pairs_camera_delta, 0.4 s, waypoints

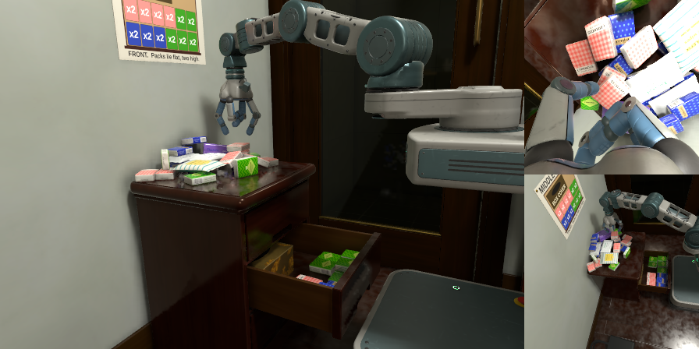R -80 -144 1174, 2 97 22, -93 -6 37, 62, tips 0 -41 157, -23 0 97, 0 40 157, 15 0 129. Base. Camera 793, -4 -97 -23

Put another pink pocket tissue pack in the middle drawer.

position x=+2 y=+46 z=+11 rotation rx=+0.8 ry=+0.3 rz=-0.2 grip=+1 index index_x=-1 index_y=+0 index_z=+1 middle middle_x=+0 middle_y=+0 middle_z=+0 ring ring_x=+3 ring_y=+0 ring_z=-2 | base forward=+0 left=+0 turn_left=-0.1
